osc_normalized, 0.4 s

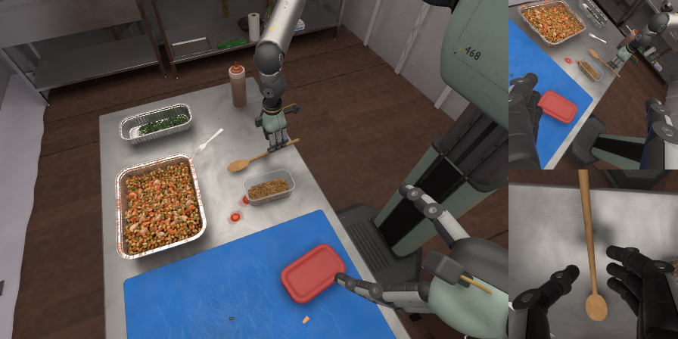R 479 -295 69, 0 0 -100, -13 99 0, 33, tips 0 -27 145, 23 25 147, 0 24 147, -23 25 147. L 528 209 418, 17 -78 -61, -76 -49 43, 126, tips 0 76 145, 23 -74 147, 0 -74 147, -23 -74 147. Camera 724 278 772, -17 -56 -81, -94 34 -4

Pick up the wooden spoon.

[0.005, -0.004, -0.080, 0.000, 0.000, 0.000, 0.47, 0.000, 0.000, 0.000, 0.000, 0.000, 0.000, 0.000, 0.000, 0.000, 0.000, 0.000, 0.000, 0.000, 0.000, 0.000, 0.000, 0.000, 0.000, -1.00, 0.000, 0.000, 0.000, 0.000, 0.000, 0.000, 0.000, 0.000, 0.000, 0.000, 0.000, 0.000]
